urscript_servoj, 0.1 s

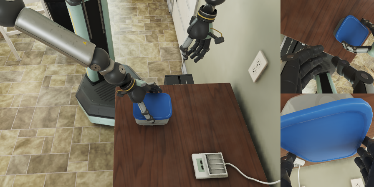R joints 86 37 -121 87 -19 0 5, 653 -110 79, 37 48 -79, -72 69 8, 120, tips 0 -71 145, 23 71 145, 0 66 147, -23 63 147. L joints 108 16 -118 73 -60 29 -126, 644 61 246, 2 -24 -97, -14 -96 23, 15, tips 0 17 145, 23 -16 147, 0 -16 147, -23 -16 147. Torso joints 761. Camera 1020 -442 813, -48 35 -80, 59 81 0
servoj([1.5076, 0.6465, -2.1072, 1.5190, -0.3388, 0.0000, 0.0904]) # right
rq_move(12) # right
set_thumb([0.000, -0.071, 0.145]) # right
set_index([0.023, 0.071, 0.145]) # right
set_middle([0.000, 0.066, 0.147]) # right
set_ring([-0.023, 0.063, 0.147]) # right
servoj([1.8812, 0.2784, -2.0532, 1.2683, -1.0393, 0.5071, -2.1961]) # left
rq_move(224) # left
set_thumb([0.000, 0.017, 0.145]) # left
set_index([0.023, -0.016, 0.147]) # left
set_middle([0.000, -0.016, 0.147]) # left
set_ring([-0.023, -0.016, 0.147]) # left
set_torso([0.761])

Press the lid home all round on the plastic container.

servoj([1.5058, 0.6463, -2.1072, 1.5160, -0.3374, 0.0026, 0.0900]) # right
rq_move(42) # right
set_thumb([0.000, -0.067, 0.146]) # right
set_index([0.023, 0.062, 0.148]) # right
servoj([1.7431, 0.2658, -2.0269, 1.1897, -0.8686, 0.5055, -2.2816]) # left
rq_move(236) # left
set_thumb([0.000, 0.015, 0.145]) # left
set_index([0.023, -0.013, 0.147]) # left
set_middle([0.000, -0.013, 0.147]) # left
set_ring([-0.023, -0.013, 0.147]) # left
